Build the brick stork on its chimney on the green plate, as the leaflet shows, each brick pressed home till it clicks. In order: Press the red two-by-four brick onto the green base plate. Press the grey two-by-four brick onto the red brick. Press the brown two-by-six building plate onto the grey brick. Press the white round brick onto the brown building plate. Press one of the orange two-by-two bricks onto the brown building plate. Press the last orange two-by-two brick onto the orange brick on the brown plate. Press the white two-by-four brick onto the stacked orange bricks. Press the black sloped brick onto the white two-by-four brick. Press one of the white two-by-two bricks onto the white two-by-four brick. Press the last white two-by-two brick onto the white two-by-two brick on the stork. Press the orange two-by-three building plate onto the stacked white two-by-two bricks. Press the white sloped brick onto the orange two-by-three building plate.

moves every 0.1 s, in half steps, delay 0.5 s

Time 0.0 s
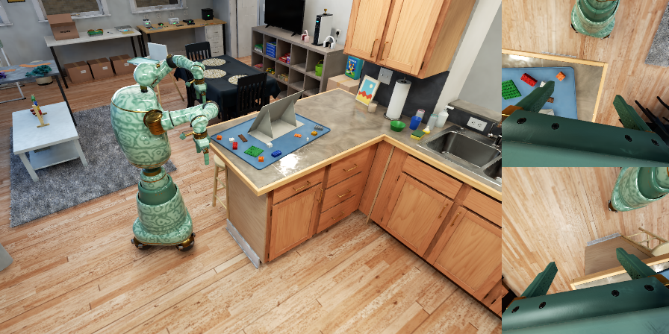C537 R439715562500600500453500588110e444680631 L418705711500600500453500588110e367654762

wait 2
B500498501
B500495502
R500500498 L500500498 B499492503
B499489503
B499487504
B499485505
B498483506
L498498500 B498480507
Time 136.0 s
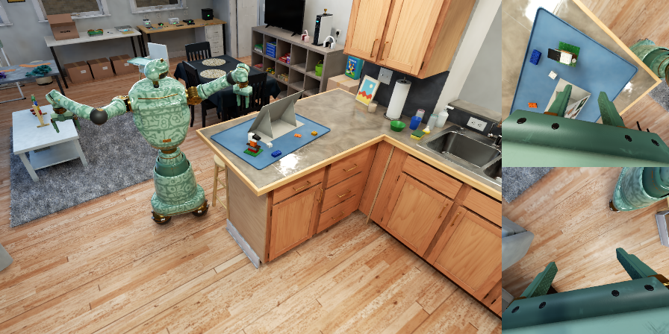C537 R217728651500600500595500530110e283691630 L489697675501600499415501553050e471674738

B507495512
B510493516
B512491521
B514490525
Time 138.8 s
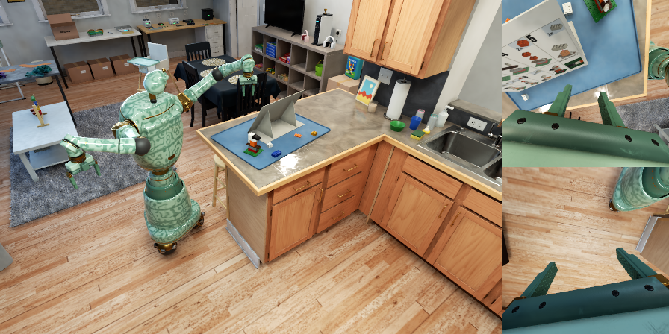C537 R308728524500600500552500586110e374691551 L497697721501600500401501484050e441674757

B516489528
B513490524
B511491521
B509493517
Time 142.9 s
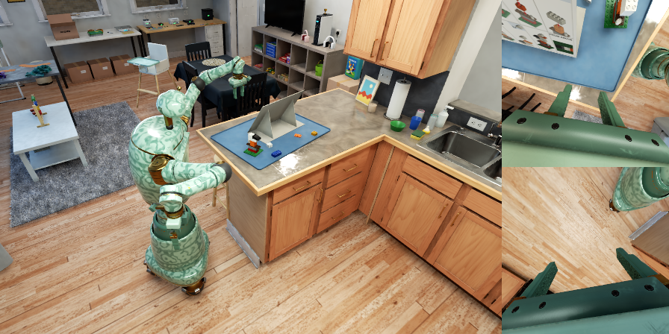C537 R437728440500600500494500600110e477691498 L480697710501600501429501430050e414674705

B532447542
B532447542
B532447542
B532447542
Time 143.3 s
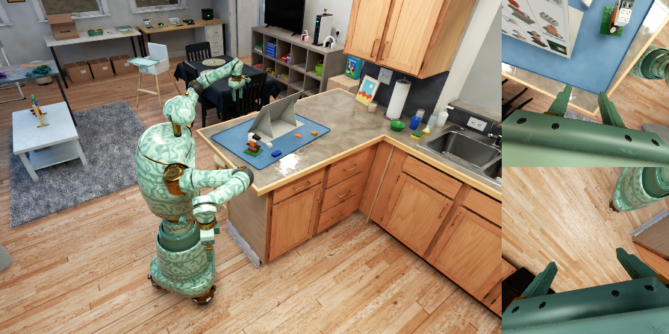C537 R469728428500600500481500598110e502691490 L478697700501600501438501422050e413674688

B532448542
B532448542
B532449541
B531449540
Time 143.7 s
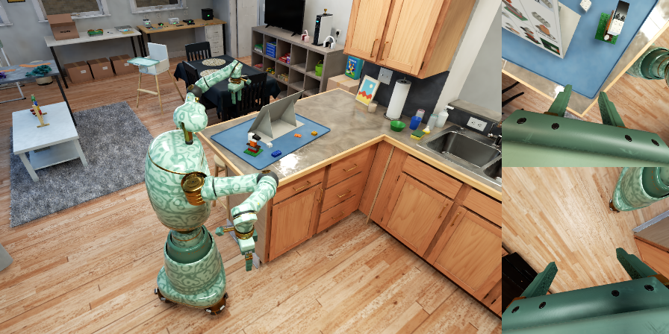C537 R503728419500600500469500595110e528691485 L478697691501600501448501415050e415674670

B530450539
B529452539
B528453538
B527454536
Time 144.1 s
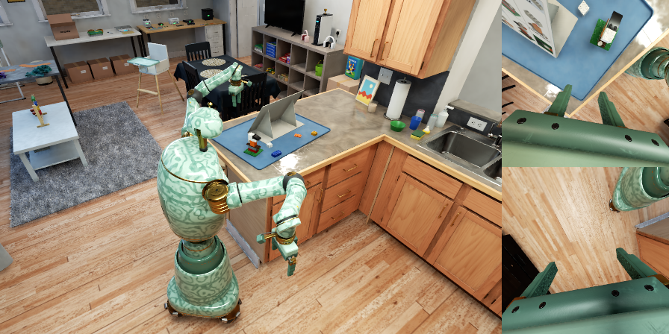C537 R543728415500600500456500590110e554691483 L478697680501600501461501408050e419674653

B527456535
B526458534
B524459533
B523461531
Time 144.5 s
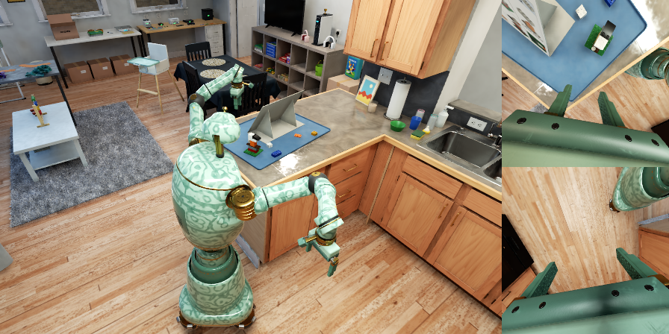C537 R575728415500600500446500584110e578691485 L480697671501600501472501404050e424674637

B522463529
B521465527
B519467526
B518470524
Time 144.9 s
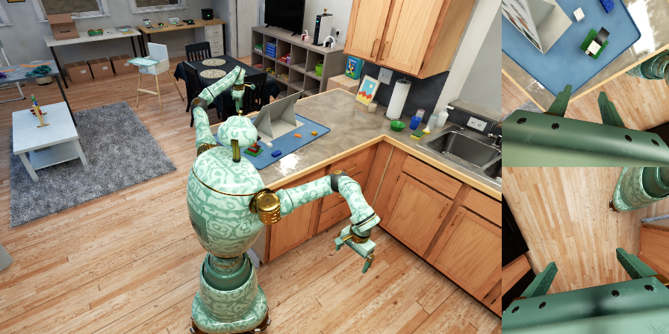C537 R600728418500600500438500579110e599691488 L483697665501600501481501402050e431674624

B516472522
B515475520
B513477518
B512480516
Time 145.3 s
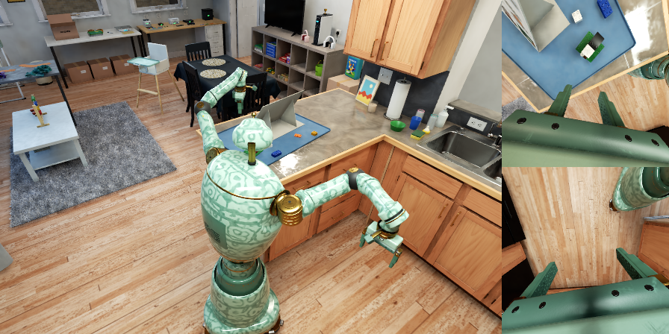C537 R624728423500600500432500573110e616691492 L485697658501600501489501401050e437674614

B510483514
B508486511
B506488509
B505491507
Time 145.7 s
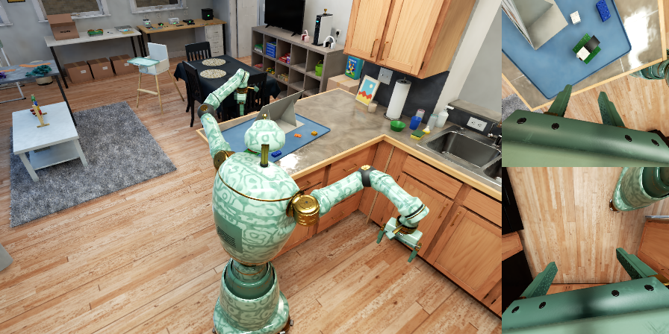C537 R641728428500600500427500568110e628691497 L487697654500600501496501400050e442674607

B504494505
hold
hold
hold
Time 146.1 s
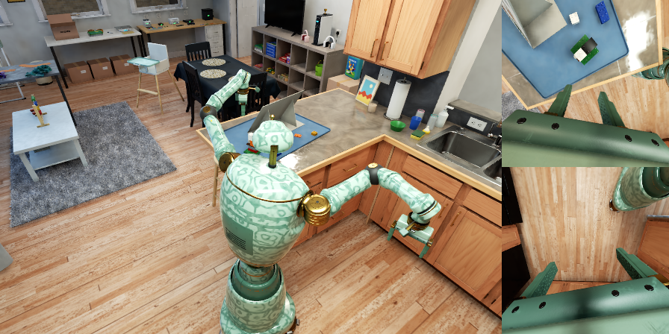C537 R651728432500600500424500566110e635691499 L489697652500600501499501400050e445674603

hold
hold
hold
hold
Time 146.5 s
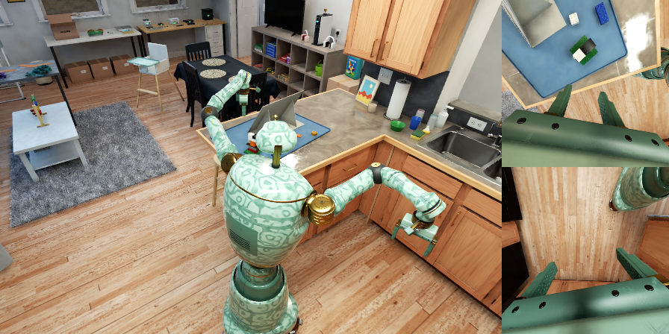C537 R654728433500600500424500565110e637691500 L490697651500600501501501400050e446674602

hold
B501500500
B503499500
B505498501
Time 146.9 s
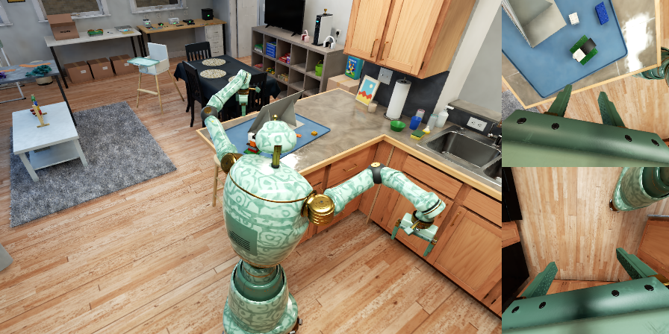C537 R654728433500600500424500565110e637691500 L489697651500600501501501400050e446674602

B508497502
B511497502
B514496502
B516495502
B518494503
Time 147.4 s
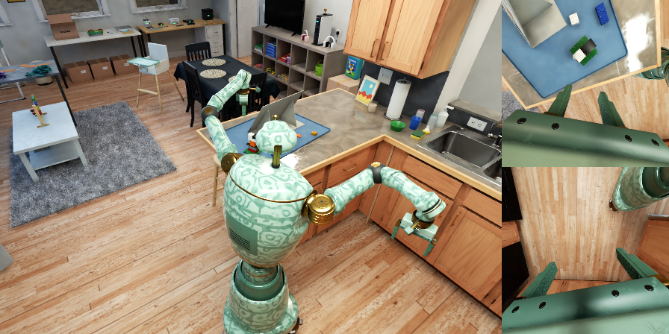C537 R655728434500600500424500565110e638691501 L490697651500600501501501400050e446674603

B520494503
B522493504
B524492504
B525492504
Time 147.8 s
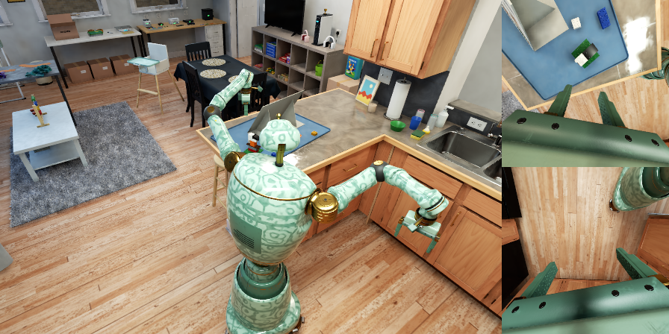C537 R660728438500600500423500564110e643691505 L494697654500600501501501400050e451674605

B526492504
B527491504
B529491505
B529491505
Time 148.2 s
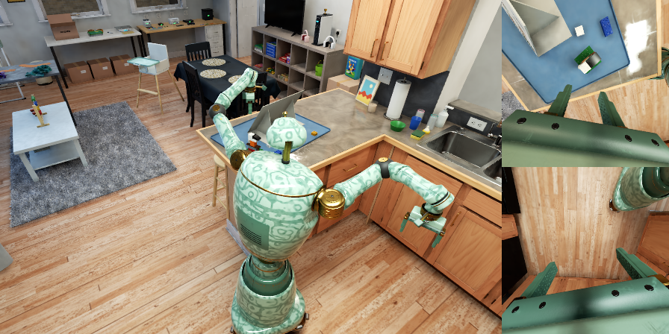C537 R670728446500600500422500563110e651691512 L501697660500600501503501400050e458674610

B529491505
B529491504
B529491504
B528491505
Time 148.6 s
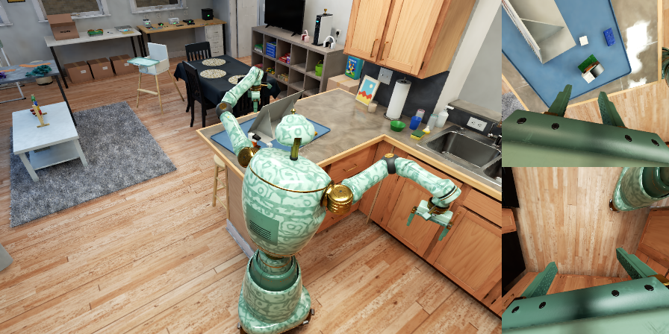C537 R682728454500600500422500562110e661691520 L510697666500600501504501400050e467674616

B527491505
B526492504
B525492504
B523493504
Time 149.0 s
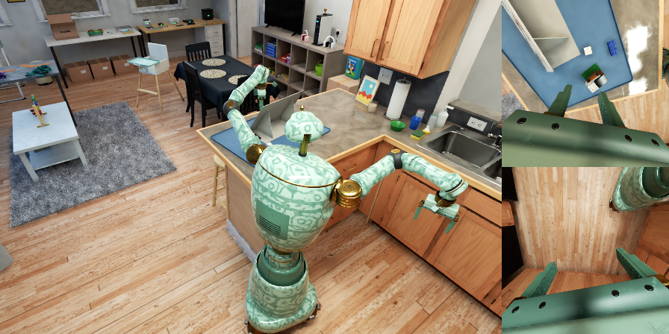C537 R692728462500600500421500561110e672691529 L517697673500600501505501400050e476674622

B521493503
B519494503
B517494503
B515495503
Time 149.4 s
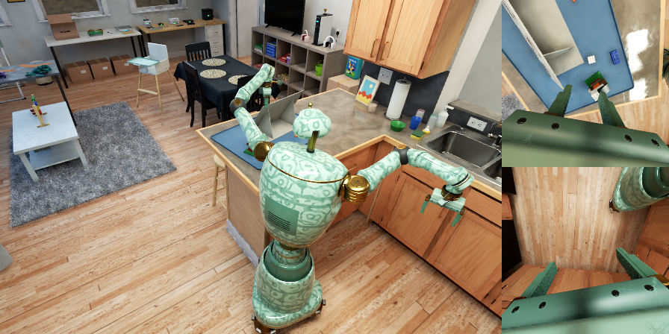C537 R703728472500600500420500560110e681691537 L526697680500600501507501400050e484674628

B513496502
B510497501
B507498501
B504499501
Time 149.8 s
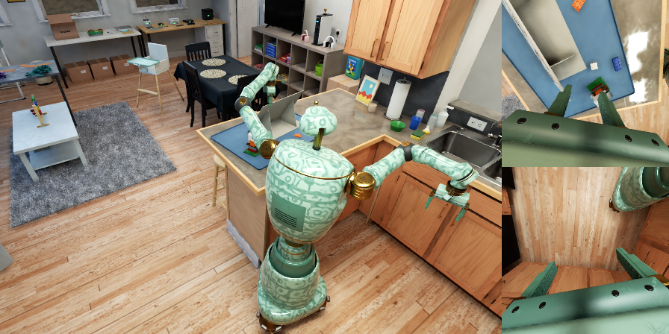C537 R711728478500600500419500559110e688691543 L531697684500600501508501400050e491674632

hold
hold
hold
L498510488500502500500
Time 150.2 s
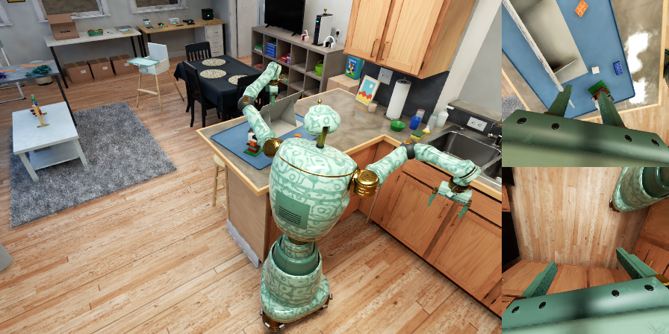C537 R714728481500600500419500559110e692691547 L534697686500600501508501400050e494674634

L495524475500506500500
L491544460500524500500
L491562452500544500500
L494586457498558500500e454576496
